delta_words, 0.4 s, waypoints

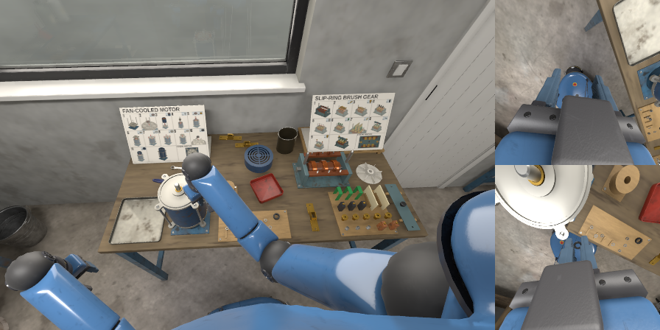R -156 680 364, -10 99 9, 76 1 65, 14. L -498 729 124, -14 98 10, 58 0 81, 58. Base. Head -13 53. Camera 953, 0 80 60, 100 0 0

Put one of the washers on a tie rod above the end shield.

R left 34 down 6 near 5 tipnear 5 ccw 7 tipright 6 close 3 L right 0 E501500
